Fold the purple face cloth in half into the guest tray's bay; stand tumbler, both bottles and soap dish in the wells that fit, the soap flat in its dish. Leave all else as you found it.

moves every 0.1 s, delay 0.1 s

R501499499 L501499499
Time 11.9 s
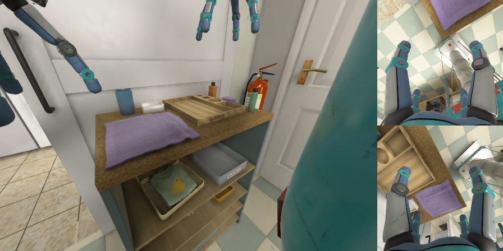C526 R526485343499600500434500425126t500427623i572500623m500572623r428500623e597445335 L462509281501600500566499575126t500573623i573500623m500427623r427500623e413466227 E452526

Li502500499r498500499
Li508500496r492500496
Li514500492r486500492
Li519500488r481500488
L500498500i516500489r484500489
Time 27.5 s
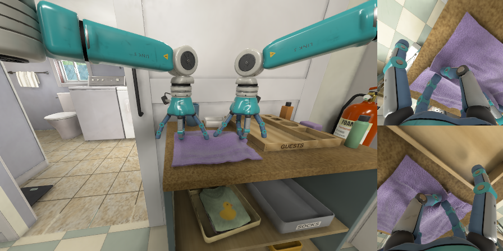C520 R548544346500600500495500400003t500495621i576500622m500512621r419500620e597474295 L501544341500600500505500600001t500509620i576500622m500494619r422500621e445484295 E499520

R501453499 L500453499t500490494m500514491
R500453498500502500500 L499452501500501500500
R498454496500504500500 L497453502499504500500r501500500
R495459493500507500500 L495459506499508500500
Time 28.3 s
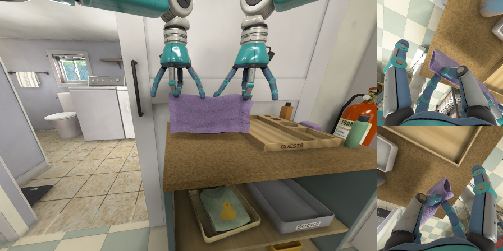C520 R545513341499600500475500403003t500495621i576500622m500511621r418500620e599457293 L497513346500600499525501597001t500509621i576500622m500494619r425500622e446467295 E499520

R486499485500518500500 L492498514502518499500
R485499485500518500500t500512492 L494499513503518500500
R484499485500518500500 L495499512505518499500
R484499486500517500500 L495499512506518499500
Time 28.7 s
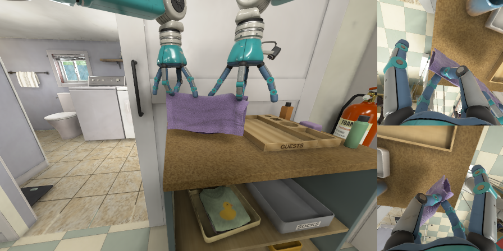C520 R539513335499600500450500413003t500495621i576500622m500511621r418500620e597455292 L494513353501600503549497587001t500509620i576500622m500494619r425500622e447467295 E499520

R483499487500517500500 L495499512506517499500
R483499487500518500500 L497499511506517499500m500514491
R482499487500517500500 L498499510505517500500
R480498488500517500500 L498498510506517500500
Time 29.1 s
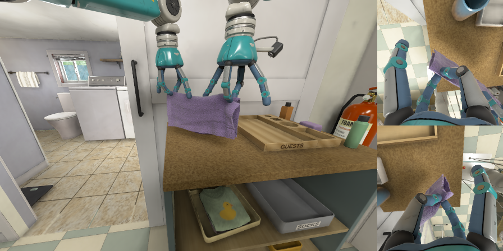C520 R531513330500600500430500429003t500495621i576500622m500511621r418500619e594453293 L492513358505599511570489570001t500509621i575500622m500494619r425500622e445467295 E499520

R480498489500517500500 L499498509506517500500
R479499489501518500500 L499499508506517501500
R479499490501518500500e483493501 L501499508505517501500t500489494
R478498491500517500500 L501499507505517501500
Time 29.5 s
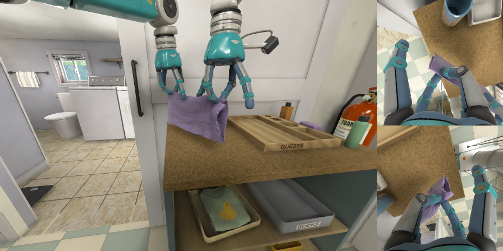C520 R522513325500600500414500449003t500495621i576500622m500511621r418500619e588451294 L492513362507598518586485549001t500509621i575500622m500495619r425500622e445467295 E499520

R478498491500518500500 L502499507506517502500
R477498492500518500500 L501499506506517502500
R477498494501518500500 L503498505505517502500
R477499494501517500500 L503498504505516502500m500515490
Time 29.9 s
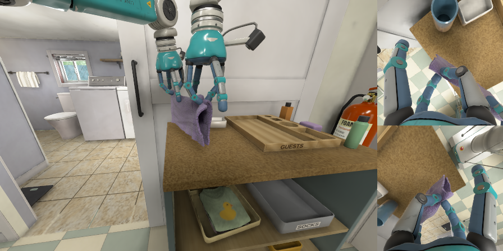C520 R513513322500600500404500473003t500495621i576500622m500511621r418500619e580449294 L493514366510597523596484525001t500509621i575500622m500494619r425500622e444468295 E499520

R478499495500515501500 L503498503505515503500
R484499496500511501500 L501499501504511502500
R493498498 L501499500502505501500
R498498499
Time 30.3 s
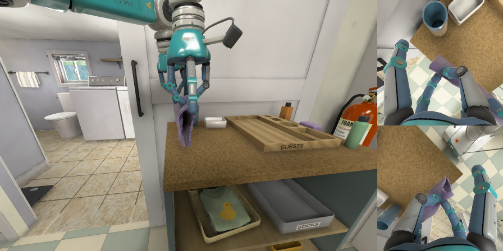C520 R505514321499600500400499492003t500495621i576500622m500511621r418500619e572449294 L494514367512596527599486506001t500509621i575500622m500494619r425500622e444468295 E499520

hold
hold
R500498499500501500500 L500498499
hold
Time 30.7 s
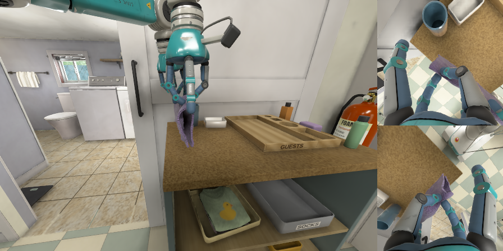C520 R504513321499600500400499492003t500495621i576500622m500511621r417500619e571449294 L494514367511596527599487506001t500509621i575500622m500494619r425500622e444468295 E499520

hold
hold
hold
hold
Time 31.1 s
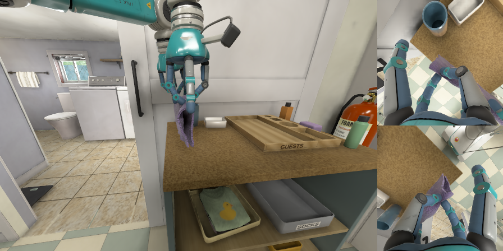C520 R504513321499600500400499493003t500495621i576500622m500511621r417500619e571449294 L494514367511596527599487506001t500509621i575500622m500494619r425500622e444468295 E499520

hold
hold
hold
hold
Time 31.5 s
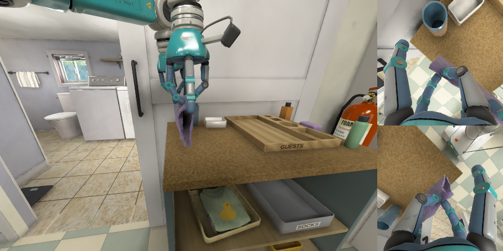C520 R504513321499600500400499493003t500495621i576500622m500511621r417500619e571449294 L494514367511596527599487506001t500509621i575500622m500494619r425500622e444468295 E499520

hold
hold
hold
hold
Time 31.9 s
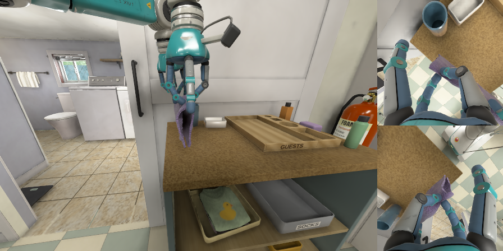C520 R505513321499600500400499493003t500495621i576500622m500511621r417500619e571449294 L494514367511596527599487506001t500509621i575500622m500494619r425500622e444468295 E499520

hold
hold
hold
hold
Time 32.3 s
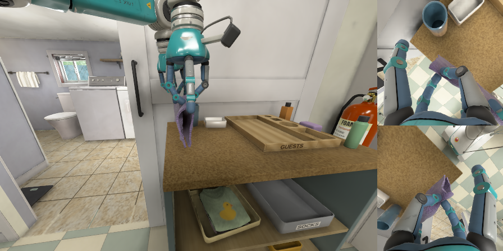C520 R505513321499600500400499493003t500495621i576500622m500511621r417500619e571449294 L494514367511596527599487506001t500509621i575500622m500494619r425500622e444468295 E499520

hold
hold
R500488499 L500487498501500500500
R500476499500500499500 L500474498502500499500
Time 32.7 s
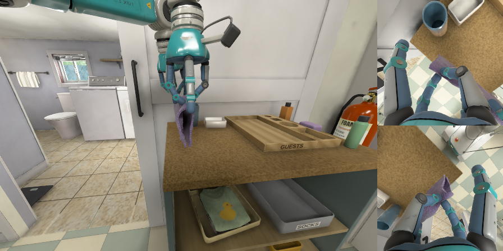C520 R505513321499600500400499493003t500495621i576500622m500511621r417500619e571449294 L494513367511596527599487506001t500509621i575500622m500494619r425500622e444468295 E499520

R500464499 L500463498503500499500
R500459499 L500459498504500499500
R500463499 L500464498503500499500
R500474499 L500473499502500499500
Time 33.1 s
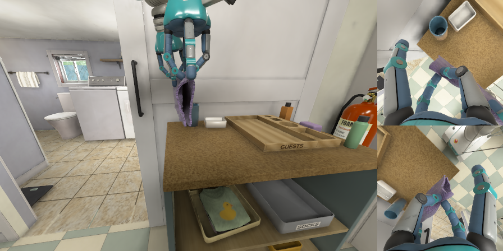C520 R505498321500600500400500493003t500495621i576500622m500511621r417500619e571443291 L494498367513594532599485505001t500509621i575500622m500494619r425500622e443461294 E499520

R499486499 L500485500
hold
hold
hold
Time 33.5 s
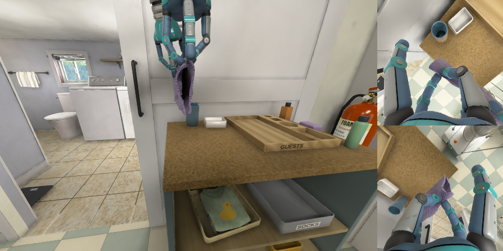C520 R504493321500600500400500493003t500495621i576500622m500511621r417500619e570440290 L494494367513594532599484505001t500509621i575500622m500494619r425500622e443458294 E499520

hold
hold
hold
hold
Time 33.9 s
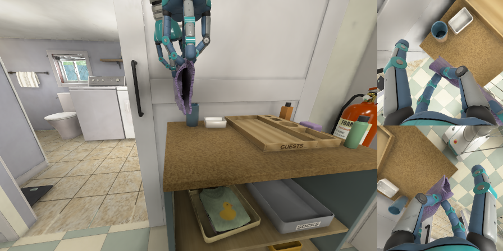C520 R504493321500600500400500493003t500495621i576500622m500511621r417500619e570440290 L494494367513594532599484505001t500509621i575500622m500495619r425500622e443458294 E499520

hold
R501499499
B500500498
B500500493
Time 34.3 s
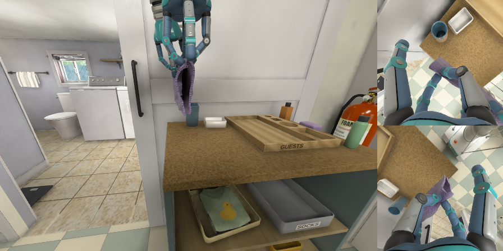C520 R505494321500600500400500493003t500495621i576500622m500511621r417500619e570440290 L494494367513594532599484505001t500509621i575500622m500495619r425500622e443458294 E499520

B499500486
L500498498 B498500478
B498499472
L501498498 B498498466
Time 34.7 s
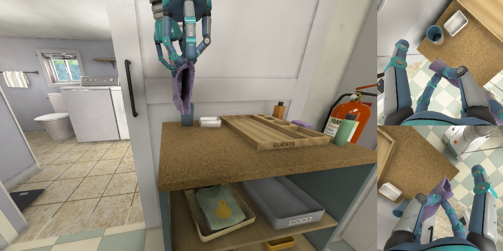C520 R505494321500600500400500493003t500495621i576500622m500511621r417500619e569440291 L494493367513594532599484505001t500509621i575500622m500495619r425500622e442458293 E499520

B498497460
R501499500 B497496454
L501498499m500515491 B497494449
B496492443
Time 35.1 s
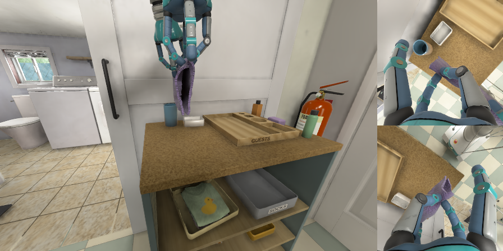C520 R505494321500600500400500493003t500495621i576500622m500511621r417500619e569440291 L494494367513594532599484505001t500509621i575500622m500495619r425500622e442458293 E499520

L501498500 B496490438
R500499499 Lt500488493m500515490 B496488431
R501499499 L501499500500501500500 B497486424
L501499500 B497484419
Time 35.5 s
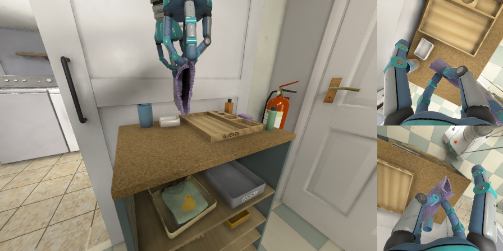C520 R505494321500600500400500493003t500495621i576500622m500511621r417500619e569440292 L494493367513594532599484505001t500509621i575500622m500495620r425500622e442458292 E499520

B498481416
B498479414
B498476413
R501499500 B498473415
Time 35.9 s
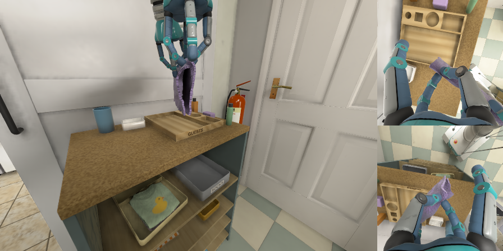C520 R505494321500600500400500493003t500495621i576500622m500511621r417500619e568440292 L494493367513594532599484504001t500509621i575500622m500495620r425500622e442458292 E499520

L501499500 B498471414
B498467417
B497464419
B497461422
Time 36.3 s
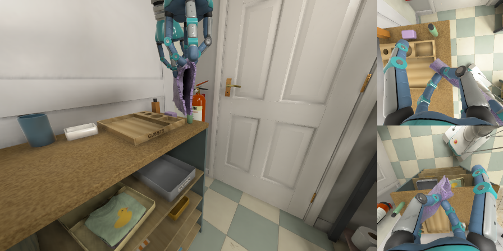C520 R505494321500600500400500493003t500495621i576500622m500511621r417500619e568440292 L495494367513594532599484504001t500509621i575500622m500495620r425500622e442458291 E499520

B497458423
B497455422
B496452429
B496448437
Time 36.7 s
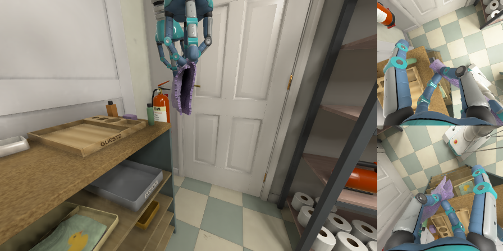C520 R505494321500600500400500493003t500495621i576500622m500511621r417500619e568440292 L495494367513594532599485504001t500509621i575500622m500495619r425500622e442458292 E499520

R497498498501500499500 B495446433
B496443433
B496440447
L498499500 B496437455
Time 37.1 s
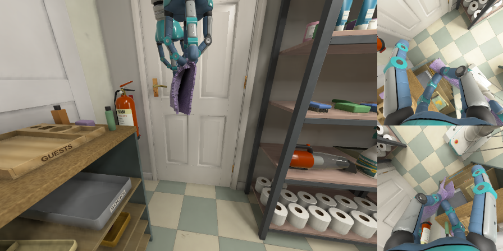C520 R505494321500600501400500493003t500495621i576500622m500511621r417500619e568440292 L495493367513594532599485504001t500509622i575500622m500495619r425500622e442458292 E499520

B495435460
B495432464
B495429472
L498499500 B495428471
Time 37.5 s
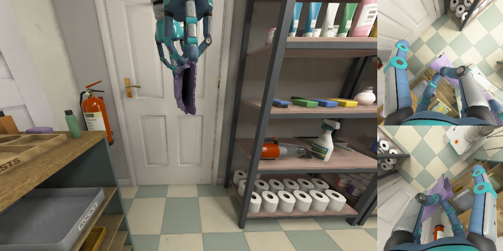C520 R505494321500600500400500493003t500495621i576500622m500511621r417500619e569440291 L495493367513594532599485504001t500509622i575500622m500495619r425500622e443458292 E499520

B495427472
R500498497500500500500 B495426463
B496427455
B498426458
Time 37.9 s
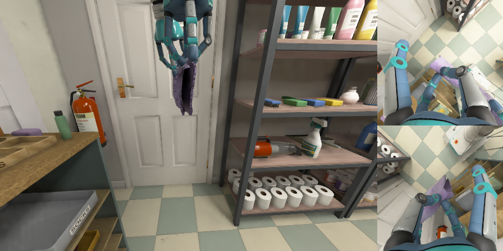C520 R505494321501600500400501493003t500495621i576500622m500511621r417500619e569440292 L494493367514594532599484504001t500509622i575500622m500495619r425500622e443458293 E499520

B502424479
L498500501 B506423503
R497498498 B513421520
B523422524
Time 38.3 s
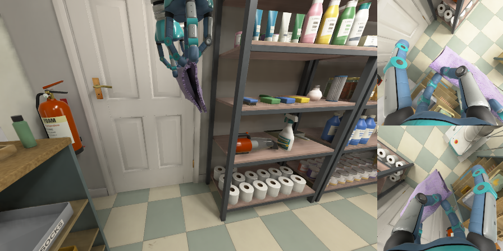C520 R505494321500600500400500493003t500495621i576500622m500511621r417500619e571440290 L494494367513594532599485504001t500509622i575500622m500495619r425500622e444458293 E499520

L500498500 B535422524
L500501503500499500500 B545423524
B555424524
R499499500 B562425524
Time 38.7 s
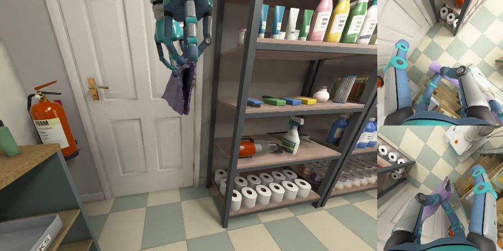C520 R505494321500600500400500493003t500495621i576500622m500511621r417500619e570440287 L494494367513594533599484505001t500509622i575500622m500495619r425500622e443458291 E499520

B567427525
B571428525
B572429525
B571430526
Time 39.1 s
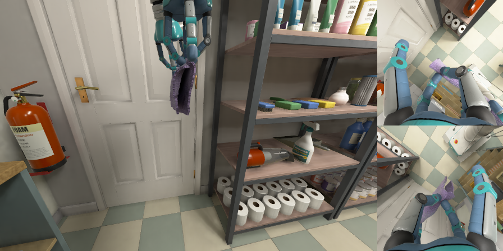C520 R505494321500600500400500493003t500495621i576500622m500511621r417500619e570440286 L494494367513594533599484505001t500509622i575500622m500495619r425500622e443458290 E499520

L500498498 B567431526
B561432526
B553433526
B543434526
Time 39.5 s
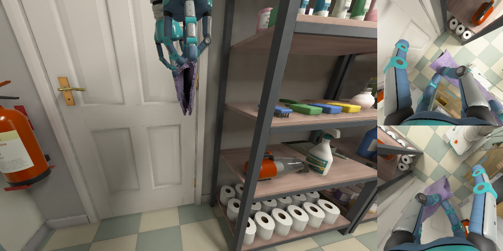C520 R505494321500600500400500493003t500495621i576500622m500511621r417500619e570440287 L494494367513594533599484505001t500509622i575500622m500495619r425500622e443458291 E499520

L500497497 B532434526
B520434526
B511434528
B509434532
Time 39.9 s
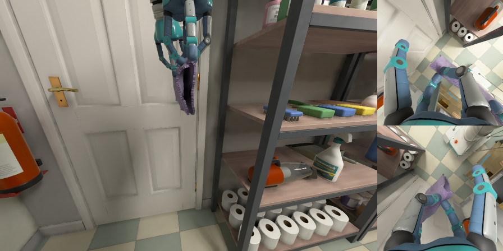C520 R505494321500600500400500493003t500495621i576500622m500511621r417500619e571440289 L494494367513594532599485505001t500509622i575500622m500495619r425500622e443458293 E499520

B508436522
B509437518
B512437536
L498498498 B514437552
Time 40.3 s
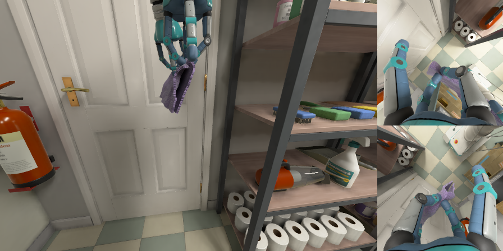C520 R505494321500600500400500493003t500495621i576500622m500511621r417500619e570440289 L494494367513594533599485505001t500509622i575500622m500495619r425500622e443458293 E499520

R496498498 B516438565
L498498499 B516440572
B517442578
L499499500 B519444584
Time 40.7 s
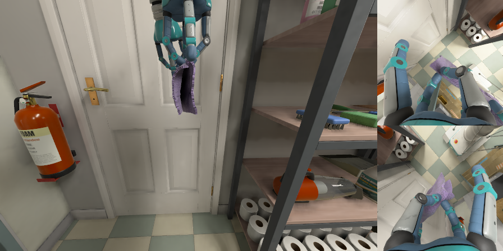C520 R505494321500600500400500493003t500495621i576500622m500511621r417500619e571440289 L494493367513594533599485505001t500509622i575500622m500495619r425500622e444458294 E499520

R499499500500499500500 B520446590
R499500500 L499500501 B520449595
B520452598
B519455600
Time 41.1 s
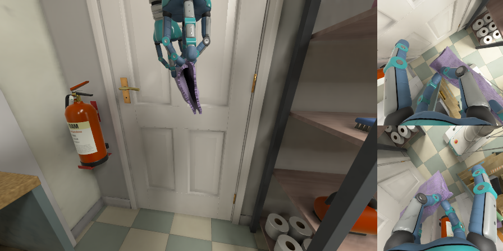C520 R504494321500600500400500492002t500495621i576500622m500511621r417500619e571440288 L493493367513594533599484505001t500509622i575500622m500495619r425500622e444458295 E499520

L500499500 B518458605
R499499501 L499499500 B518462608
B517465609
B517470610
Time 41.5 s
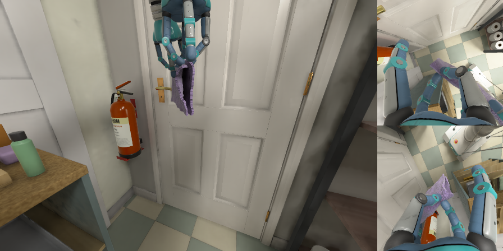C520 R504494321500600500400500492002t500495621i576500622m500511621r417500619e572440287 L493493367513594533599484505001t500509622i575500622m500495619r425500622e444458295 E499520

B517474611
B518478611
R499499499 L499499500 B519482612
B520485612
